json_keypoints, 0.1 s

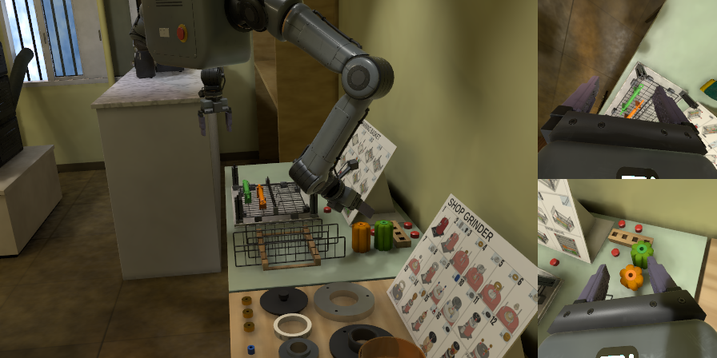R 233 -403 137, 76 -8 -64, -11 -99 -1, 67. L 250 310 251, 0 0 -100, 96 -28 0, 94. Base. Camera -872 -1286 742, 61 71 -34, 75 -66 -4
{"right": {"points": [141.5, -393.7, 214.0, 237.7, -360.2, 137.1, 227.9, -446.8, 136.4]}, "left": {"points": [250.6, 310.5, 370.9, 304.9, 293.9, 250.8, 195.6, 326.3, 251.0]}, "base": [0.0, 0.0, 0.000]}

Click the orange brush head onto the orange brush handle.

{"right": {"points": [141.6, -394.0, 200.7, 237.9, -361.1, 123.7, 228.1, -447.7, 123.8]}, "left": {"points": [250.9, 310.5, 370.9, 305.2, 293.9, 250.8, 195.9, 326.3, 251.0]}}
